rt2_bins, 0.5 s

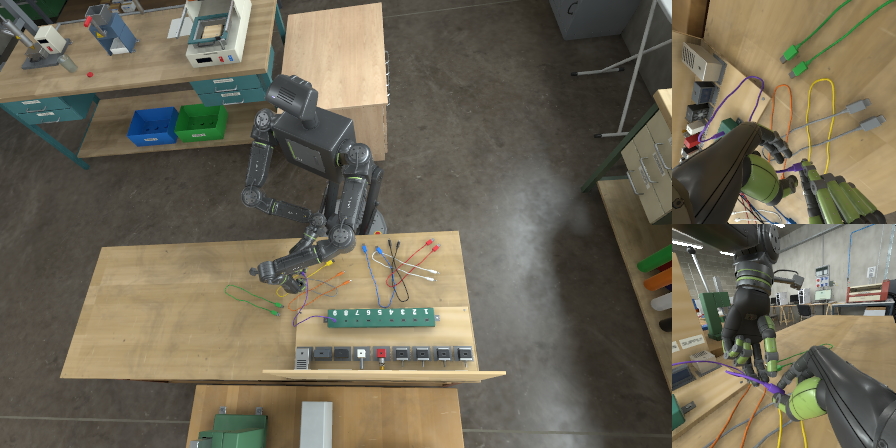R 472 153 80, 64 43 -64, 72 -63 30, 0, tips 16 37 124, 16 57 126, 7 45 63, -10 43 56, -22 42 51. L 497 171 102, -74 3 -67, -61 -42 67, 24, tips 15 -27 124, 23 -67 125, 6 -66 125, -10 -40 66, -21 -39 60. Base. Camera 704 710 1492, -31 -34 -89, -51 85 -15

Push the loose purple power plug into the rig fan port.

0 128 128 128 128 128 128 255 128 128 128 128 128 128 128 128 128 128 128 128 128 128 128 124 127 124 128 128 128 191 128 128 128 128 128 128 128 128 128 128 128 128 128 128 128 128 128 128
